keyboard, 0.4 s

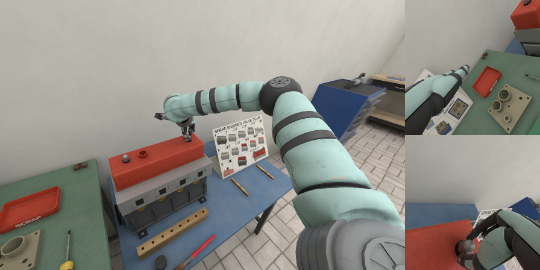R -40 378 538, 0 100 1, 44 -1 90, 13, tips 11 22 104, 15 57 105, 5 38 54. L -488 316 61, 0 100 -1, 36 -1 -93, 25, tips 46 -87 63, 22 -120 81, 4 -129 86. Base. Head -34 30. Camera 1422, 3 56 83, 100 -5 0

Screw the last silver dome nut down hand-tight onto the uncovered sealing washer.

R> q44 z3 index -2 2 0 middle 0 0 4 L> x1
